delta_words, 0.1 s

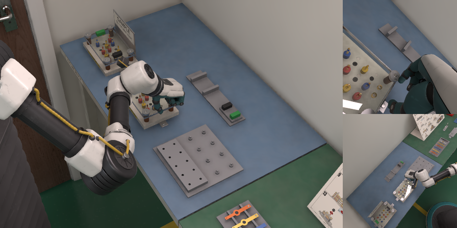R -20 1081 1023, 0 100 0, 76 0 64, 21, tips 15 23 124, 14 75 126, 6 43 74, -10 40 66, -21 39 59. Base. Camera 1145, 0 74 68, 100 1 0

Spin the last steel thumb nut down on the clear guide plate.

R left 8 tipaway 0 close 6t500501500i502488498m500500500r500500500l500500500 B500500500
